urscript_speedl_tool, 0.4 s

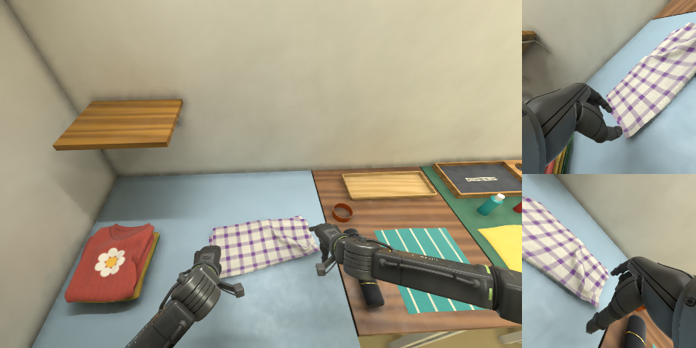R 164 632 327, -4 99 14, -26 -14 96, 60, tips 13 -10 103, 13 89 104, 5 37 63, -8 33 57, -18 32 53. L -119 631 264, -1 99 14, 9 14 -99, 17, tips 13 -19 105, 13 -60 105, 5 -36 62, -9 -33 56, -18 -33 50. Base. Camera 706, 0 72 70, 100 0 0

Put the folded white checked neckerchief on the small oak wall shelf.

speedl(in_tool([0.028, -0.006, -0.008, 0.03, -0.02, 0.02]), a=5) # right
rq_move(156) # right
set_thumb([0.000, 0.044, 0.001]) # right
set_index([0.000, -0.045, 0.001]) # right
set_middle([0.000, 0.000, 0.000]) # right
set_ring([0.000, 0.000, 0.000]) # right
set_little([-0.001, 0.001, -0.003]) # right
speedl(in_tool([0.012, -0.054, -0.006, -0.03, 0.02, 0.34]), a=5) # left
rq_move(202) # left
set_thumb([0.000, 0.000, 0.000]) # left
set_index([0.000, 0.000, 0.000]) # left
set_middle([0.000, 0.000, 0.000]) # left
set_ring([0.000, 0.000, 0.000]) # left
set_little([0.000, 0.000, 0.000]) # left
set_base([0.000, 0.000, 0.000])
